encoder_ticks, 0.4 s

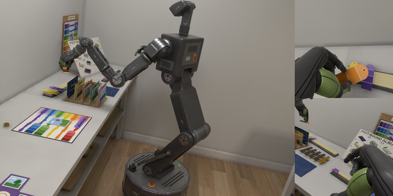R joints 20 30 -5 114 82 -75 -12, 440 -120 224, -1 58 -82, 64 63 44, 50, tips 15 2 124, 15 91 125, 6 44 74, -10 40 66, -21 39 60. L joints 26 35 20 96 10 -93 44, 503 542 190, 26 -13 -96, -46 -89 -1, 9, tips 15 -33 124, 15 -69 125, 7 -45 63, -10 -42 56, -22 -42 51. Torso joints 457. Base. Camera -926 1611 727, 54 -76 -36, -77 -62 16
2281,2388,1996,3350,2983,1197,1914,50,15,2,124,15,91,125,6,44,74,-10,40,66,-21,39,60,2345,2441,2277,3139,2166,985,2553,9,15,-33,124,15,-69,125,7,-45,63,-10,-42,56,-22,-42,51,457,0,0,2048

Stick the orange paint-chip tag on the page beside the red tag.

2281,2387,1993,3359,2977,1197,1922,50,15,3,125,15,92,126,6,44,73,-10,41,66,-21,39,60,2342,2443,2285,3136,2172,989,2550,0,16,-48,118,17,-54,121,7,-45,63,-10,-42,56,-21,-41,52,457,-21,57,2127
